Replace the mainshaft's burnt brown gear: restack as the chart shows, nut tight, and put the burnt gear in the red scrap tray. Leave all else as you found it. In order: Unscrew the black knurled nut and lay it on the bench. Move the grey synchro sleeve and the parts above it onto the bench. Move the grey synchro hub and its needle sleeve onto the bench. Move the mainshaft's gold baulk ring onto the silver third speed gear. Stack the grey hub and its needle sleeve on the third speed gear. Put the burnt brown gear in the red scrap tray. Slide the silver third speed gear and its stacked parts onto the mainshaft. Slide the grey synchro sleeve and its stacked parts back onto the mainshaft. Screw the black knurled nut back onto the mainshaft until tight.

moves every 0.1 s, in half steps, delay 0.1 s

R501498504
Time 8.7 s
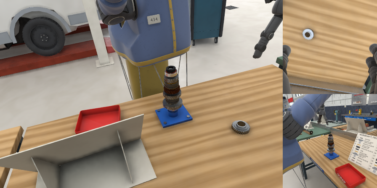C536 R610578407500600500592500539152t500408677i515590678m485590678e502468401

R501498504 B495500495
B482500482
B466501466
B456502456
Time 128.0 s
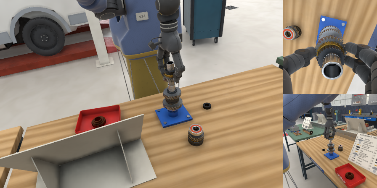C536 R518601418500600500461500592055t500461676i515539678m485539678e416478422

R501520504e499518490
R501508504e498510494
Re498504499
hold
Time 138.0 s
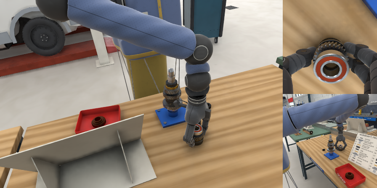C536 R535650379500600500560500580049t500464676i515536678m485536677e440516403

R501396504e494444516
R501384504e493434520
R501382504e491436523
R500386506e491442523
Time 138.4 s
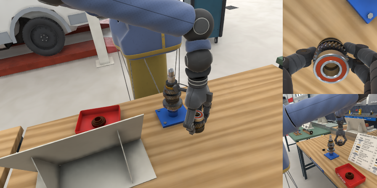C536 R535631379500600500560500580049t500464676i515536678m485536677e437504406

R496386509e492442525
R498386515e490440525
R495388522e489442528
R492388527e487442530
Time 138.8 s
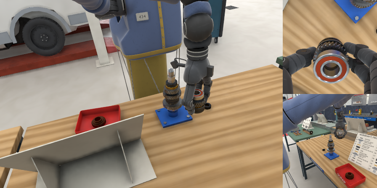C536 R534608381500600500560500580049t500464676i515536678m485536677e434490412

R485392539e479446532
R480400551e474446534
R474420567e472426551
R468440583e471408565
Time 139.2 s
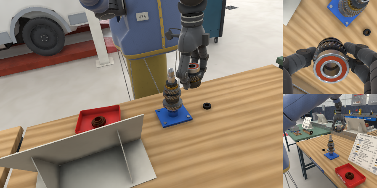C536 R531586388501600499560500580049t500464676i515536678m485536677e428478419

R463466596e462436553
R462488599e452476529
R463508588e456500513
R471516572e464510503
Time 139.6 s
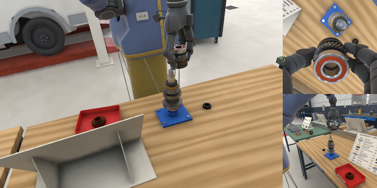C536 R523579407500600499560501580049t500464676i515536678m485536677e419464430

R483520548e481514497
R494516526e492514492
R501508512e498510492
Re499506496
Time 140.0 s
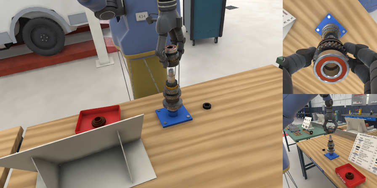C536 R518584418500600499560500580049t500464676i515536678m485536677e414466431

hold
hold
R499502502
R501512502
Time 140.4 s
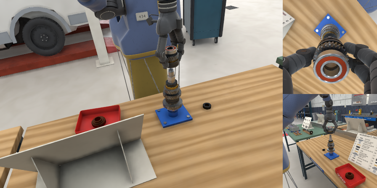C536 R518584418500600500560500580049t500464676i515536678m485536677e414466430

R501526502
R502536501
R501542502e508526482
R501542502e508524483
